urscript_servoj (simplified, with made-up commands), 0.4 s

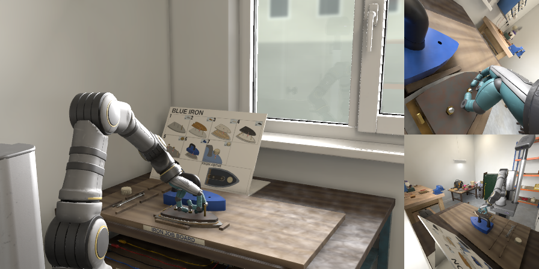R joints -14 17 -7 105 -40 63 108, 476 -44 37, -1 0 -100, 17 -99 0, 9, tips 14 24 91, 15 54 91, 6 37 62. Torso joints 422. Base. Camera -578 -574 498, 89 42 -19, 42 -91 -1
servoj([-0.2524, 0.3030, -0.1196, 1.8351, -0.6957, 1.1003, 1.8908])
rq_move(226)
set_thumb([0.014, 0.024, 0.091])
set_index([0.015, 0.054, 0.091])
set_middle([0.006, 0.037, 0.062])
set_torso([0.422])
set_base([0.000, 0.000, 0.0000])

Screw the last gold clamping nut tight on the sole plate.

servoj([-0.2067, 0.1710, -0.1107, 2.0106, -0.7917, 0.8138, 1.6277])
set_base([0.000, 0.000, -0.0004])
